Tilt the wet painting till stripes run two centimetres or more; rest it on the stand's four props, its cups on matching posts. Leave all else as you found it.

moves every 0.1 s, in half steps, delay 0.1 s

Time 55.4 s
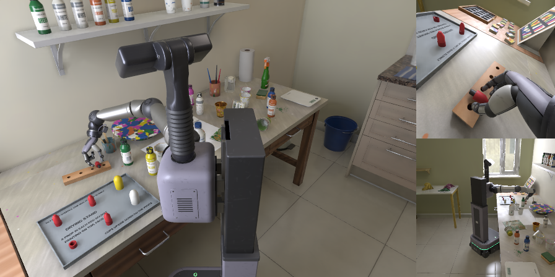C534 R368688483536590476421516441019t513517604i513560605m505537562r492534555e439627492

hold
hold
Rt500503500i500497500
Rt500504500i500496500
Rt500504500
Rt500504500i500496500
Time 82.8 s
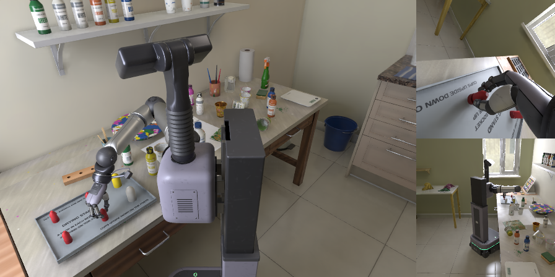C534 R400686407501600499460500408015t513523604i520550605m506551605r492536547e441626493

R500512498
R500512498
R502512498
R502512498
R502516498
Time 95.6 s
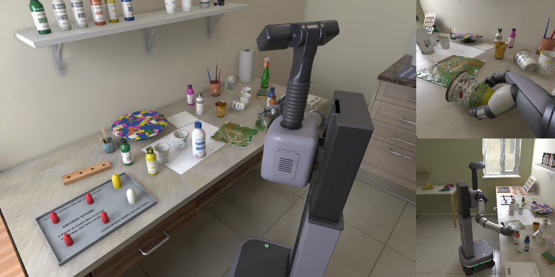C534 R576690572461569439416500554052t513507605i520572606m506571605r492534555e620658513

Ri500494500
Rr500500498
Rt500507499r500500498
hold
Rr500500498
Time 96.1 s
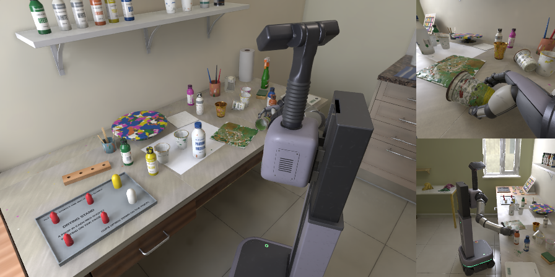C534 R576690572461569439416500554051t513508605i520571606m506570605r492534551e620658513

hold
R500488498
R500470498r500501498
R498440498504498499500e506488499
R498410498510494501500e508480501
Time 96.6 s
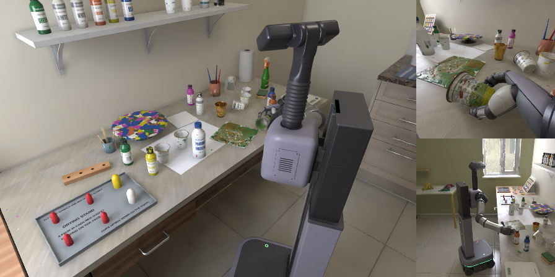C534 R576688572461569439416500554051t512508604i520571606m506570605r492534549e620657513

R498384498516492502500e509474505
R497364496521488503500r500501500e507466509
R493354495525486504500e502464516
R487352494527484504500
R470358488529482506500
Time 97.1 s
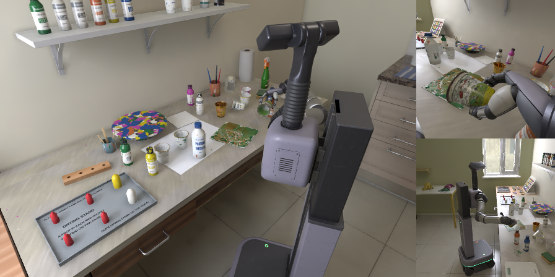C534 R576663572464576446412492547051t512508604i520571606m506570605r492535548e622652514

R443370482531482505500
R413394474533480505500
R388424466531482505500
R371454463529482506500
R361476460527484506500
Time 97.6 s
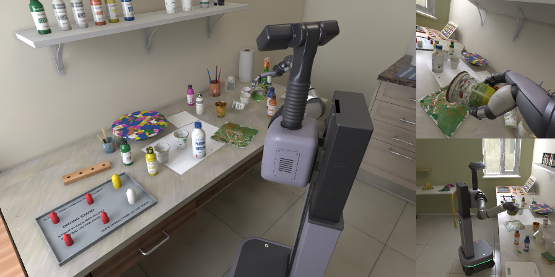C534 R561640568467586460408480532051t512508604i520571606m506570605r492536548e619645519

R356490459527484506500
R356496459527484506500
R356498459527486504500
R356500459527486504500
R356500459525486504500
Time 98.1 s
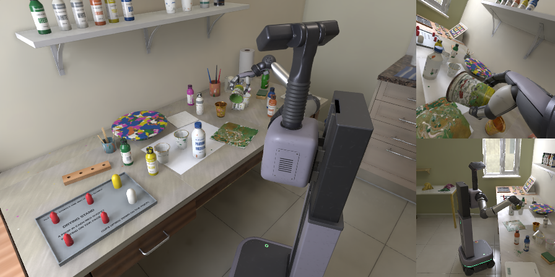C534 R532638560468591474406472517051t512508604i520571606m506570605r492536548e614643524

R356500459525484506500
R356500459527484506500
R356500457527486506500
R358500454527486506500
R359500452527486504500
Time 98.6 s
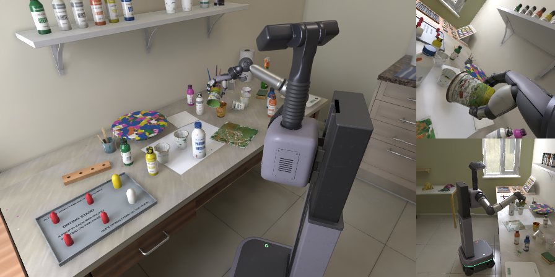C534 R502639552467594488406467500051t512508604i520571606m506570605r492536548e602636533

R361500450527484504500
R361498448527484504500
R362498444529484506500
R366500439529486506500t502507500
R369500433529486506500
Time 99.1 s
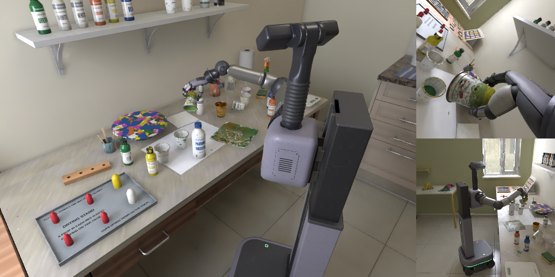C534 R473639542465594502408466483051t512508604i520571606m506570605r492536548e583626539

R372500428527484506500
R373498422529484506500
R378500415529484506500
R381500408529484506500
R389500403529484506500
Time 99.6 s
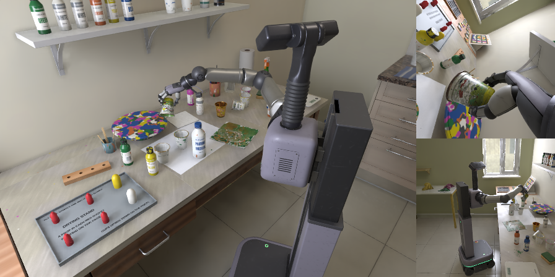C534 R446639527461590517412468466051t514508604i520571606m506570605r492536548e559617537

R394500397529484506500e390476452
R401498391527484506500e399480446
R408498384527484506500t499507500e404482439
R417500377527484506500e405482431
R426500369527484506500e412482426
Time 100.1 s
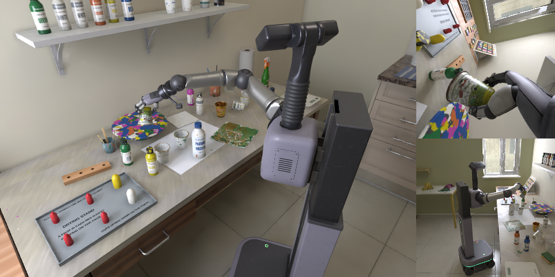C534 R425639506455584530418474450051t513507604i520571606m506570605r492536548e536611527

R434500366527486506500e417484419
R439500363527486506500e422486412
R441500363527486506500e427490406
R443502363527484504500e428496397
R443506363527484504500e433504389
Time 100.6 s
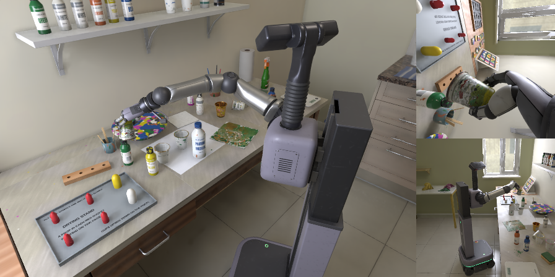C534 R410639479448576540424482437051t512507604i520571606m506570605r492536548e519608510

R446524367529482506500e439518388
R449548376531482507500e445534389
R458578397533480507500
R471608425533482505500
R485602454527484504500t502508500m500498501
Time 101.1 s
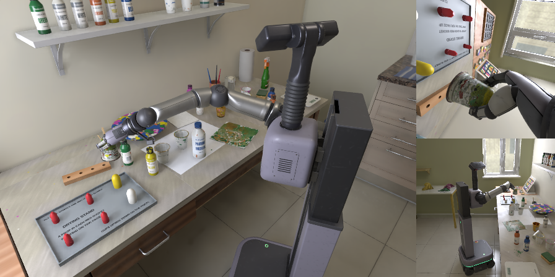C534 R399648454440564548434495425051t512507604i520571606m506570605r492536548e506612487

R495568479
R501530492
hold
hold
hold
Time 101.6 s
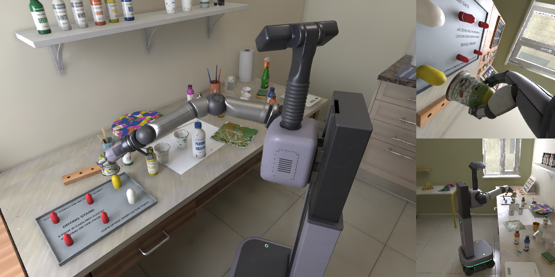C534 R398659450437558551438501422050t513508605i520571606m506570606r492536548e504618481

hold
hold
R502496500t500507499
R504496501
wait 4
R509518505501500504500
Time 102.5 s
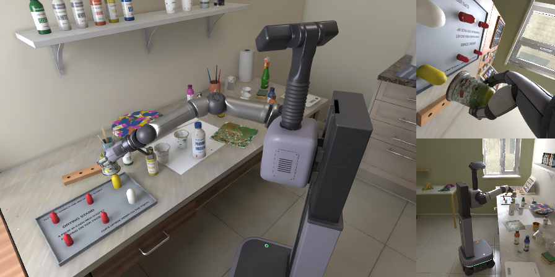C534 R398659451437559551438501422050t513508604i520571606m506570606r492536548e504618482

R514538510499500506500e502516526
R516558510e500530528
R511568506
R506576501
R504578499
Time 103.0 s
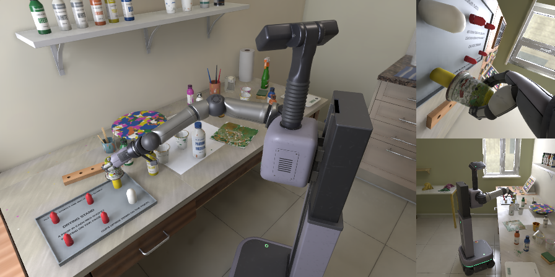C534 R400669452435557550438499422050t513508604i520571606m506570606r492536548e504621486

R504568497
R502554500
R502538498
R502526500
R502514500
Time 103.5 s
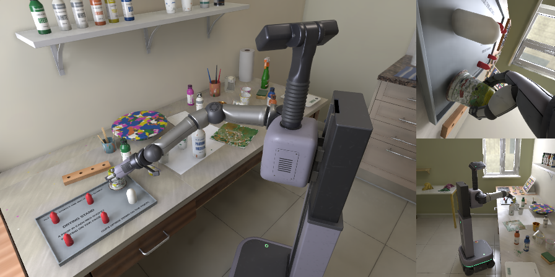C534 R400681452435557550438499422050t513508604i520571606m506570606r492536548e503629485

R502506500
hold
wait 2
Rt500504500i500498499m500499499
Rt501500500i500499500m500499500
R502496500t500498500i500501500m500502500
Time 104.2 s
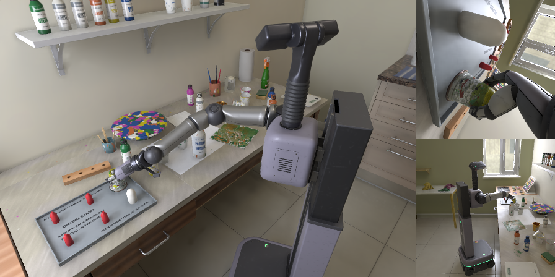C534 R400683452435557550438499422051t513508604i520571605m506570606r492536548e503631484

Rt500497500i500503500m500503500
Rt500496500i500504500m500504500
Rt500493500i500508500m500509500r500499502
Rt500486500i500512500m500515500r500499504
Rt500487499i499510500m500514500r500499505
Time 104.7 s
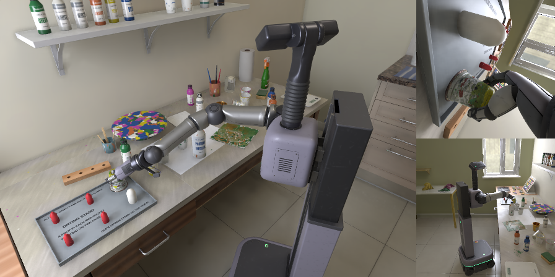C534 R400683452435557550438499422061t513502604i520577606m506576606r492535548e503631484

Ri499507499m500509499r500499505
Ri500503499
Rr500500502
hold
Ri500501500
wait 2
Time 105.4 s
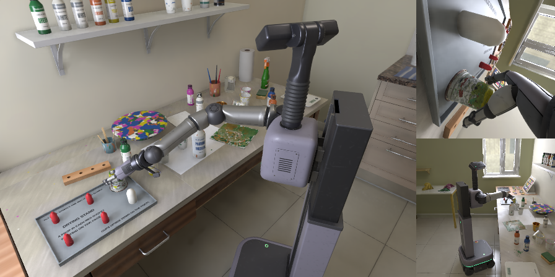C534 R400682452435557550438499422081t513490603i520589605m506590605r492534555e503631484

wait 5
R500492498
R502482498
R502466498
R502450500
R502428500498504502500
R500404498494512503500e505454503
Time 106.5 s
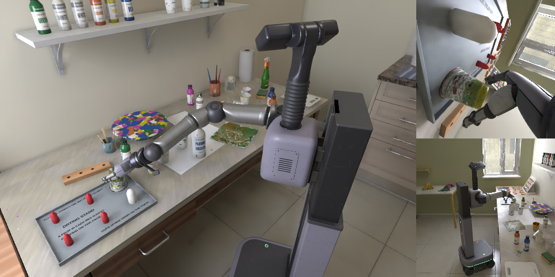C534 R400678452435557550438499422081t513490603i520588605m506590605r492534555e503628485

R505384503491522505500
R514374514485532506500
R529378534483538507500
R549392557481542507500
R564418577481540507500
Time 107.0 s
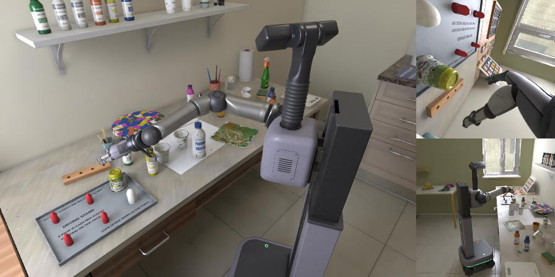C534 R402656455442559556426491433081t513490603i520588605m506590605r492534555e505616487

R577446594483538507500e549458586
R584472603485536506500e554474593
R587488606485534506500e559484594
R587494608485534506500e564488590
R587496608484534504500e567492585
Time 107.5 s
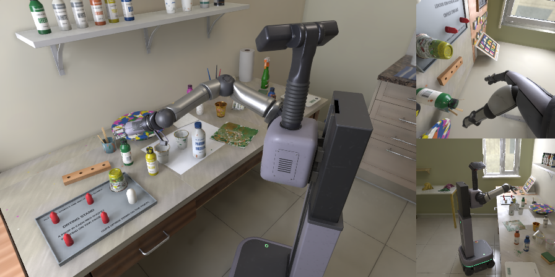C534 R418645474455564562412480457081t513490603i520588605m506590605r492534555e515607504

R587498608484534504500e570496579
R587498608484534504500e574500574
R587498608485534506500e577504569
R587498608485536506500e581510567
R587498608484536504500e582512561
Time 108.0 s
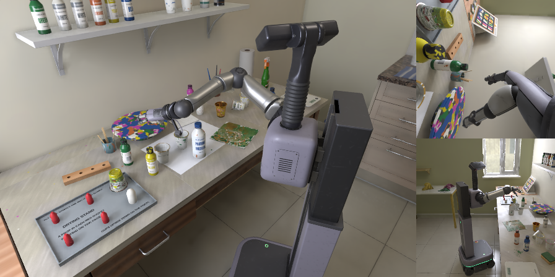C534 R436645497467570564406473482081t513490603i520588605m506590605r492534555e530606521

R587498608484536504500e585514554
R587498608484538504500e588516550
R587498608485538506500e590522545
R587498608483538507500e589528539
R587496608483538507500
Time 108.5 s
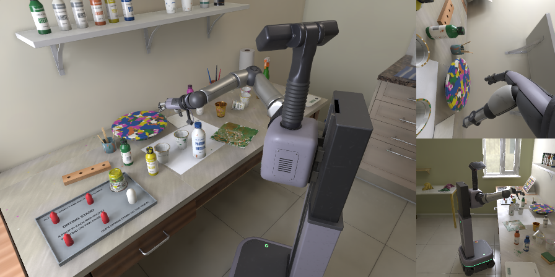C534 R454645520481576562406468510081t513490603i520588605m506590605r492534555e548609532

R587496608483538507500
R587496608482538505500
R587498608484538504500
R587498608484538504500
R587498608485538506500
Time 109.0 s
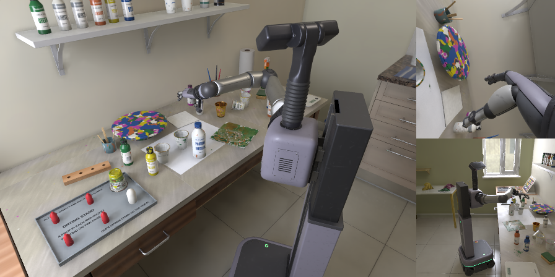C534 R473645543493583555414467539081t513490603i520588605m506590605r492534555e567616538

R587496610483536507500
R587496610483536507500
R587498610483536507500
R587498608485536506500
R587498610485536506500
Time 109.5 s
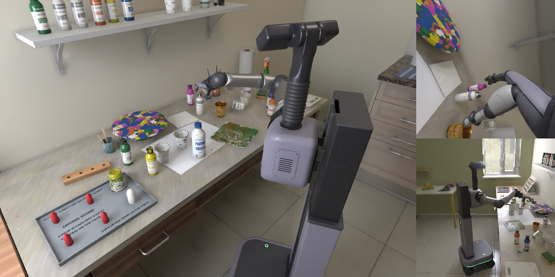C534 R491645566502589545429470564081t513490603i520588605m506590605r492534555e582624539

R587498610484536504500
R587498610484534504500
R587496610486534504500
R587496610487534506500
R589498610487534506500
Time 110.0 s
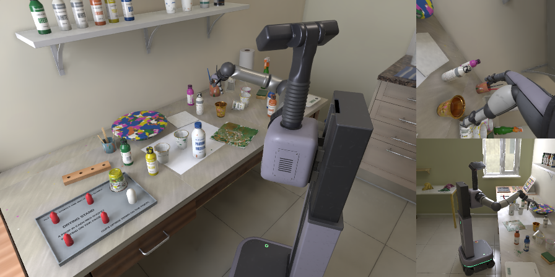C534 R510645589509594533449476582081t513490603i520588605m506590605r492534555e589629538

R589500610487532506500
R587510608485534506500
R584524605485536506500
R575548594482538505500
R562578580482540505500
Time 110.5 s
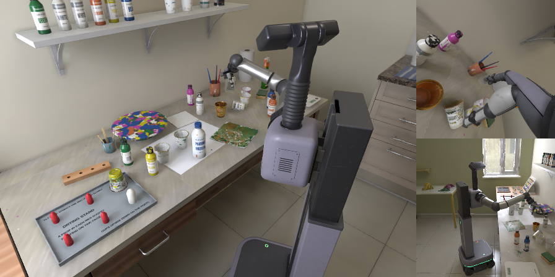C534 R528646612510598519471484595081t513490603i520588605m506590605r492534555e588628538

R545604558483542507500
R530622536485540506500
R517608518489532506500
R507568505
hold
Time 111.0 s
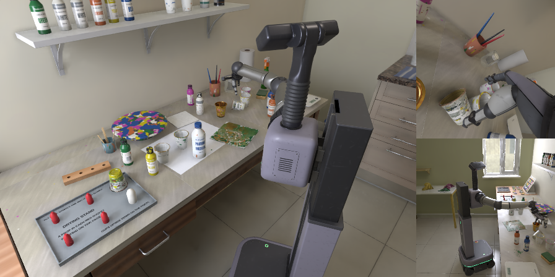C534 R538667624510599504499496600081t513490603i520588605m506590605r492534555e581626539

R500504498500502500500
R500498498
R500498498
hold
hold
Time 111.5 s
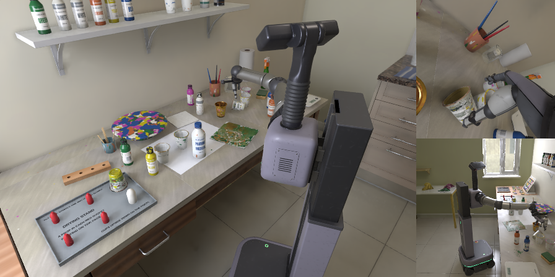C534 R538671624509600502503497600081t513490603i520588605m506590605r492534555e580626539

R499498496
R497498494
hold
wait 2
R500514498500504500500
R500532498498508498500
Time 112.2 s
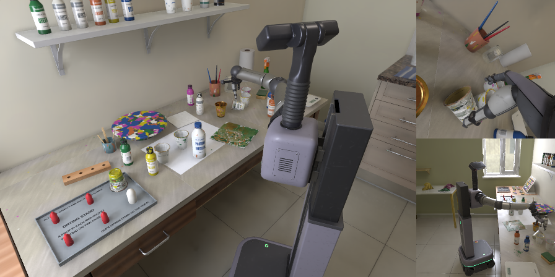C534 R538671624509600502503497600081t513490603i520588605m506590605r492534555e580626539

R500544498498510498500
R497544496500510498500e482510505
R499540496500506498500e490514501
R499538496
R500536498
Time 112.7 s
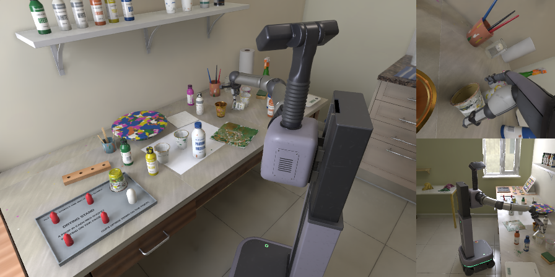C534 R537680624511599501509498600081t513490603i520588605m506590605r492534555e577627539

R500534498
R500532498
R502532498
R500522498
hold
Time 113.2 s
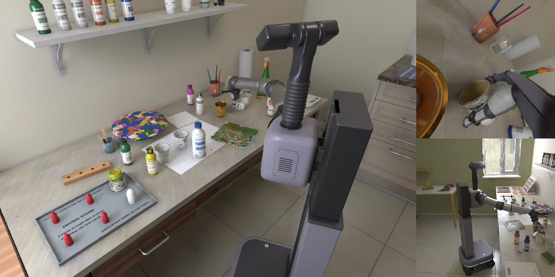C534 R537687624511599501509498600081t513490603i520588605m506590605r492534555e576629540

hold
Rt500509501i500496501m500496500
Rt500517501i500488501m500488500
Ri500489500m500488500
Rt500505500i500493499m500488500
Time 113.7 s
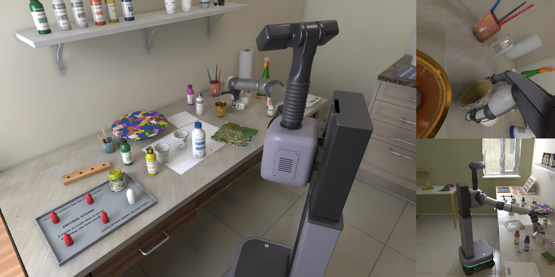C534 R537688624511599501509498600067t513501605i520579607m506582605r492534555e575629540

Rt500502500i500505499m499500500
Rt500507500i500502500m500501500r500500499
Rt500509500i500501501m500501500r500500497
Rt500509500i500497501m500497500
Ri500495500m500496500
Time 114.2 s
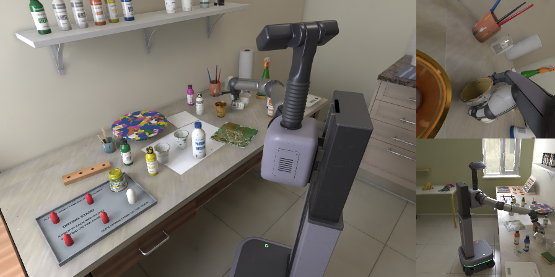C534 R537688624511599501509498600061t513506604i520581606m505578605r492534553e575629540

Rt499506500r500500498
Rr500500498
Rt500507500i500497501r500500498
Rr500501498
R501494492
R503488481
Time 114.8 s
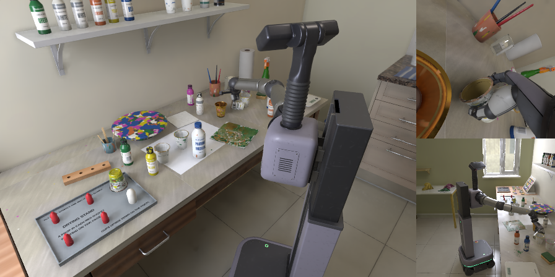C534 R537688624511599501509498600059t513507604i520580606m505577605r492534550e575629540

R505486467500508500500
R507488454500518500500
R508492446500528500500
R508496444500532500500
R506502448500528500500
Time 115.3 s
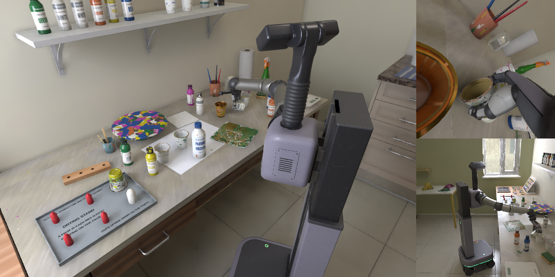C534 R538686617511599500517498599059t513507604i520580606m505577605r492535549e581630539

R506508459500518500500
R504510473
R502508486
hold
R499500496
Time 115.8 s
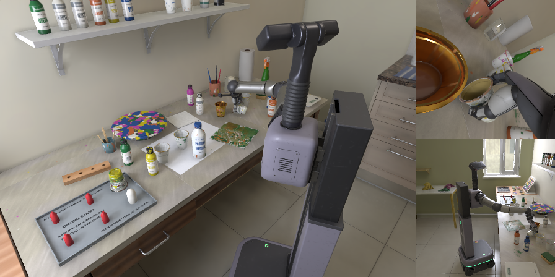C534 R540688610510599499529498596059t513507604i520580606m505577605r492535549e585631538

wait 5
R500498500
hold
hold
hold
Rt501505500i500498500m500498500
Rt500502500i500499500m500499500
R500496498t500499500i500501500m500501500
